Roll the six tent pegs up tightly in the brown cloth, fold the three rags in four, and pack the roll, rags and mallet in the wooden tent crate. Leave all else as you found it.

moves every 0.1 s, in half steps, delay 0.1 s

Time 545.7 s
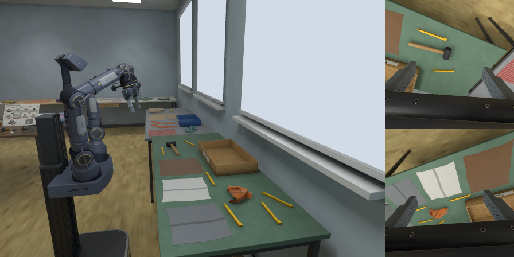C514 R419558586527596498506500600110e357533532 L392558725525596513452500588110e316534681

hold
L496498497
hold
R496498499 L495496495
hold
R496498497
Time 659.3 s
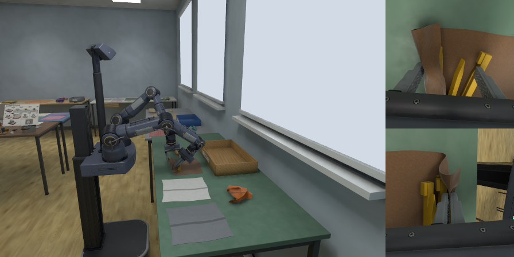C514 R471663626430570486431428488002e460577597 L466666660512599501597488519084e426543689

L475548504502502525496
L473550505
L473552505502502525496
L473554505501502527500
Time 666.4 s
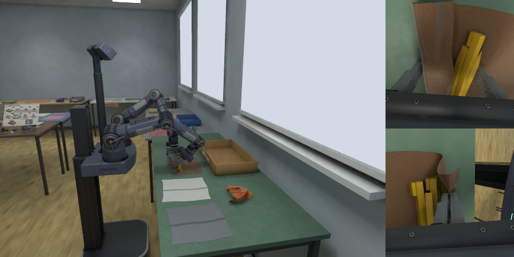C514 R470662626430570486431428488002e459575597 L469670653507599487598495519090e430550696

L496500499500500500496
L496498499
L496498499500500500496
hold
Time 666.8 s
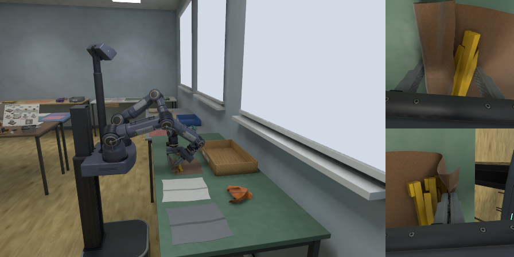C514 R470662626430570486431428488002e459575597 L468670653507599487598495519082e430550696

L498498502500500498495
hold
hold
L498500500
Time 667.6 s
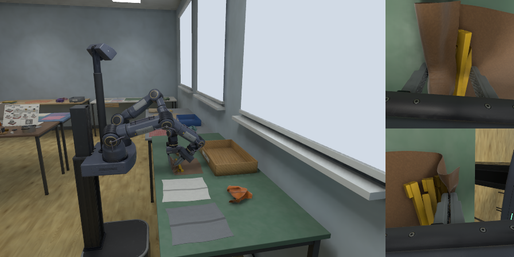C514 R470662626430570486431428488002e459575597 L468670653508599487598494519068e430549695

L496498501500500500495
hold
hold
L498500500
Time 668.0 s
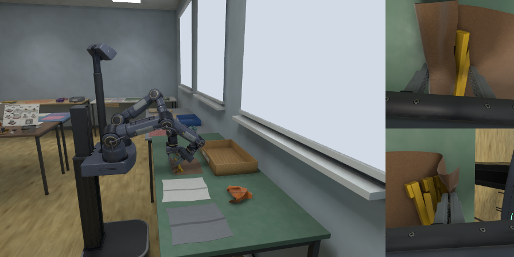C514 R470662626430570486431428488002e459575597 L468670653508599487598495519063e430549695

L498500500500500500495
L496500499
hold
hold
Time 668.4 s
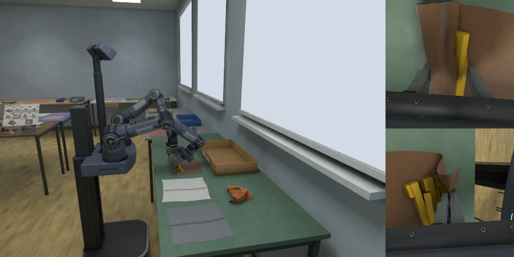C514 R470662626430570486431428488002e459575597 L468670653508599487598495519058e430549695

L498498500500500500496
hold
L496498499
L496498499500500500496
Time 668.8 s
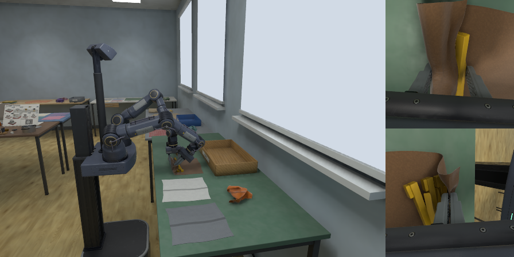C514 R470662626430570486431428488002e459575597 L468670653508599487598495519054e430549695

hold
L498498500500500500496
hold
L498498502498500500496
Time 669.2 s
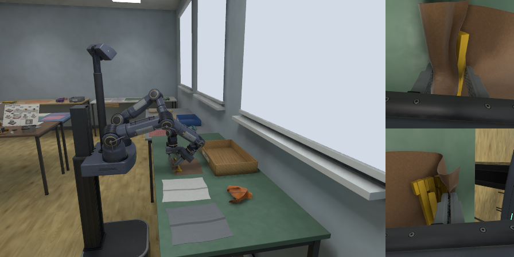C514 R470662626430570486431428488002e459575597 L467670653508599487598495519049e430549695

hold
L498498500
hold
L498498500500500500505
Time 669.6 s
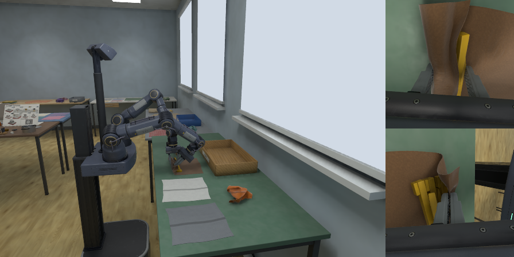C514 R470662626430570486431428488002e459575597 L467670653508599486598495519049e430549696

hold
hold
L498498500500500498505
hold
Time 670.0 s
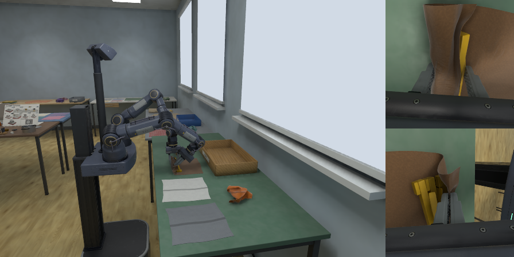C514 R470661626430570486431428488002e459575597 L467670653507599486598495519048e430549696

hold
hold
hold
hold
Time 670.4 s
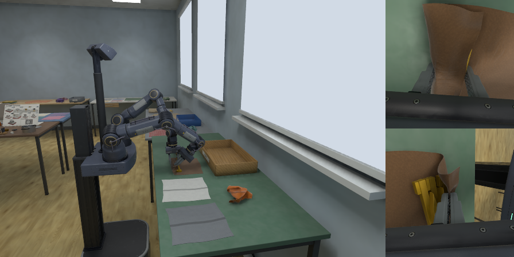C514 R470662626430570486431428488002e459575597 L467670653508599486598494519048e430549695

hold
hold
hold
hold
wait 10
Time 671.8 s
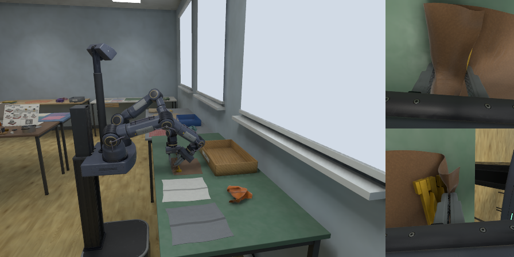C514 R470662626430570486431428488002e459575597 L467670653508599486598494519048e430549695

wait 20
L496500499
hold
hold
hold
hold
hold
hold
hold
hold
hold
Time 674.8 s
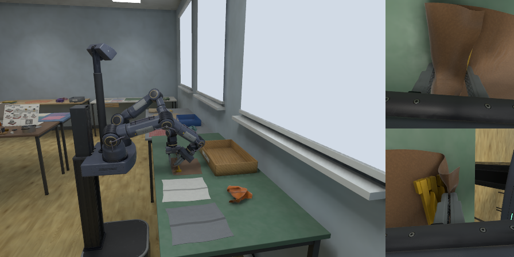C514 R470662626430570486431428488002e459575597 L467670653508599486598494519048e430549695

hold
hold
hold
hold
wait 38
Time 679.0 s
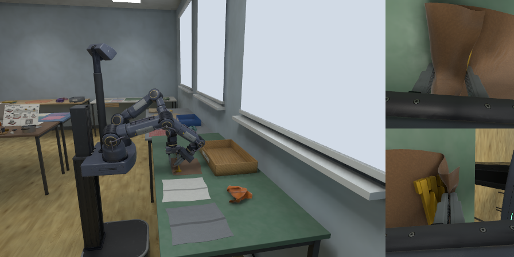C514 R470662626430570486431428488002e459575597 L467670653508599486598494519048e430549695

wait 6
R498498500500500500506
R496496499500500498509
R496494499
R496494499500500498514
R496496501502500498500
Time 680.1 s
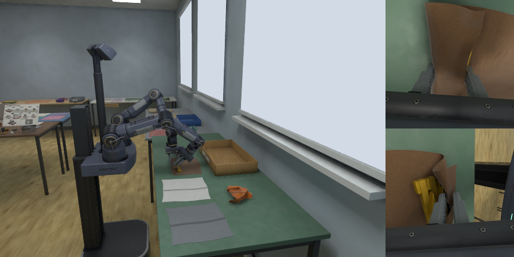C514 R470661626430570487431429488016e459574596 L467670653508599486598494519048e430549695

R496496501
R496496499
hold
hold
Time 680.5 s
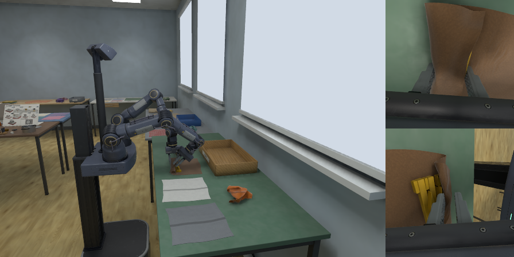C514 R470660626431571487430430487016e459573596 L467670653508599486598494519048e430549695

hold
hold
hold
R498498502
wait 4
R497494504506504491505
R499490508514508480511
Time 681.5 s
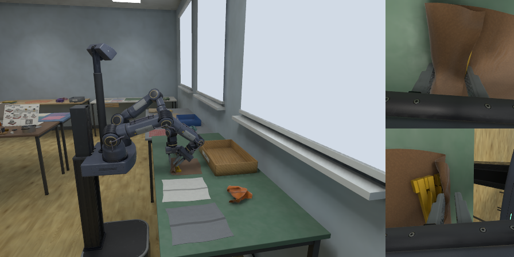C514 R470660626431571487430430487016e459573596 L467670653508599486598494519048e430549695

R501488508516510477500
R501488508516510477520
R503490507515508476500
R501492506513504476512
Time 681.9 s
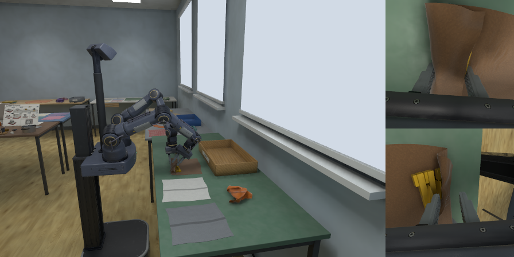C514 R470658628442581499420442485036e455563589 L467670653508599486598494519048e430549695

R501496504511502474500
R502498500507502473513
R500496500505500470500
R500496500505500470513
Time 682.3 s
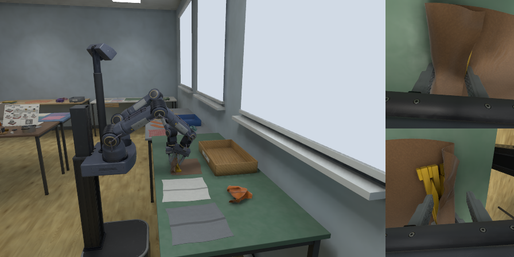C514 R471658629459591507410460483061e451554583 L467670653508599486598494519048e430549695

R502498500505500470500
R502502500505500470513
R500506502505500470500
R500508500505500470513
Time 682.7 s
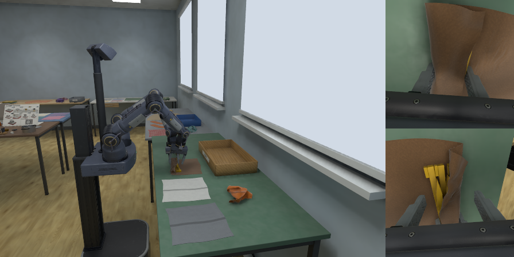C514 R471658629479597511403481482087e445546581 L467670653508599486598494519048e430549695

R500508500505500472500
R500508502505500474500
R500504502503500482500
hold
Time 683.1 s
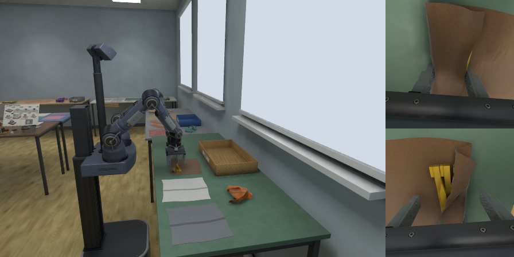C514 R472660629499599515402502481100e441541582 L467670653508599486598494519048e430549695

R498498500
hold
hold
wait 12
R496500491501500496500
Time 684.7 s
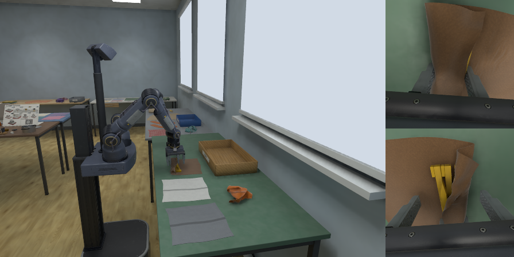C514 R472660629502599515402505482100e440540582 L467670653508599486598494519048e430549695

R493500482501500494500
R492498478501500492500
R494498479501500492500
R494498479501500492500
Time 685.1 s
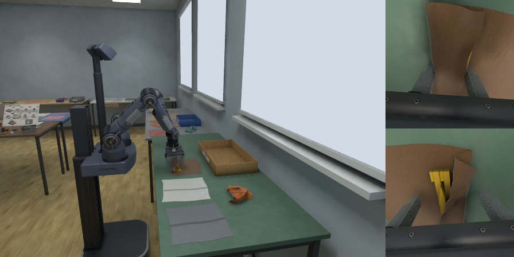C514 R471660626506599516402509482100e438538581 L467670653508599486598494519048e430549695

R494502479501500492500
R495508485501500492500
R496514491501500492500
R499518496501500492500
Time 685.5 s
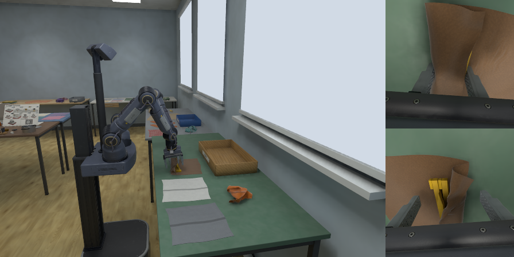C514 R470661621512598517403515482100e436537580 L467670653508599486598494519048e430549695

R498518498501500492500
R498512498
hold
R498498500
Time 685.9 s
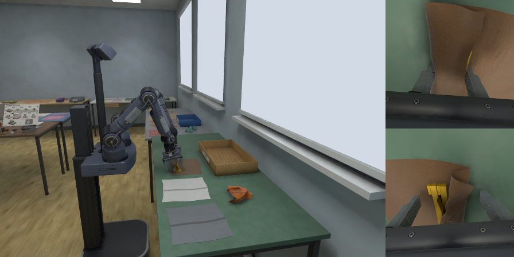C514 R470664621516597518404520482100e437537584 L467670653508599486598494519048e430549695

hold
hold
R500498502
R504498503
R508498503
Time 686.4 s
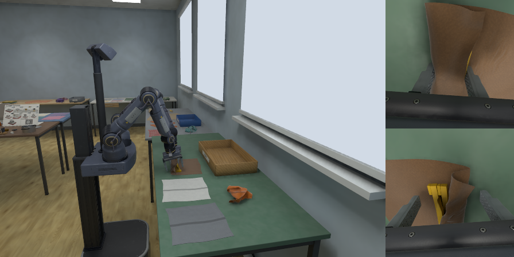C514 R470664621516597518404520482100e437537584 L467670653508599486598494519048e430549695

R508498503
R510498502
R510498502
R509498504
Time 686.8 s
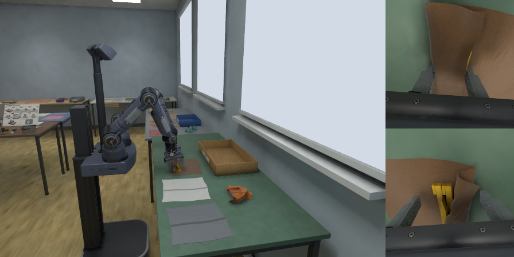C514 R473664621516597518404520482100e438538583 L467670653508599486598494519048e430549695

R509498504
R509498504
R509498504
R508496503
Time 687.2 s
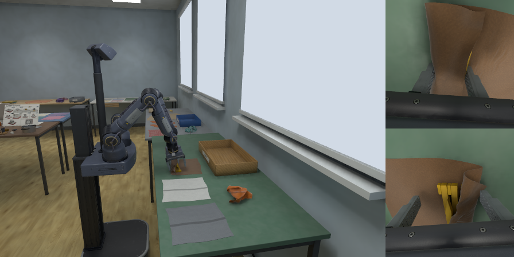C514 R475664622516597518404519482100e439539583 L467670653508599486598494519048e430549695

R508494501
R506492501
R506490501
R506490503
